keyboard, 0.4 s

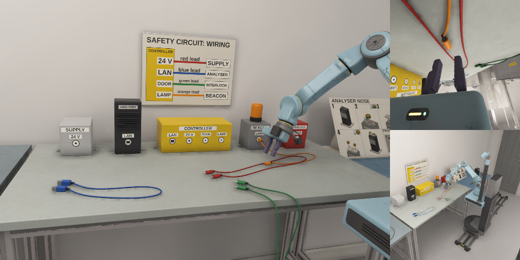R 313 355 1089, -37 90 -24, 55 0 -84, 26. Base. Camera 1230, 1 25 97, 100 -6 0

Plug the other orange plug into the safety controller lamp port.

> f28 w4
